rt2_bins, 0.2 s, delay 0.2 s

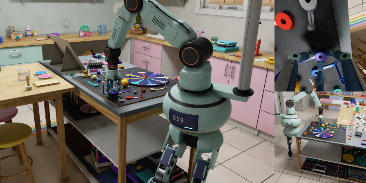R -63 -514 784, 0 1 -100, 37 -93 -1, 27, tips 0 -20 146, 19 11 146, -19 11 146. Base. Camera 1093 449 1331, -78 -53 -34, -57 82 2

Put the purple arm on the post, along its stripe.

0 120 128 143 128 128 130 234 128 128 128 128 128 128 128 128 128 128 128 128
